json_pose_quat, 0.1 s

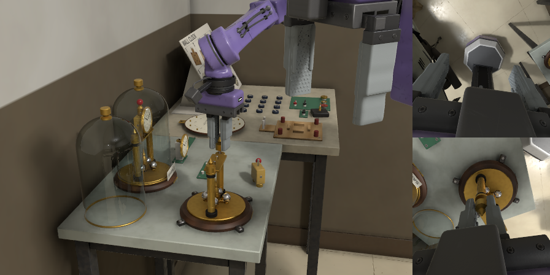R 392 -381 151, 0 0 -100, -59 81 0, 18. L 531 125 414, 0 0 -100, 0 -100 0, 94. Base. Camera 836 473 551, -40 -84 -37, -90 44 -2
{"right": {"position": [0.392, -0.381, 0.151], "rotation": [0.001, -0.310, 0.951, 0.001], "gripper": 0.018}, "left": {"position": [0.531, 0.125, 0.414], "rotation": [0.000, -1.000, 0.000, 0.000], "gripper": 0.094}, "base": [0.000, 0.000, 0.000]}

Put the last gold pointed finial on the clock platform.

{"right": {"position": [0.391, -0.381, 0.144], "gripper": 0.000}}
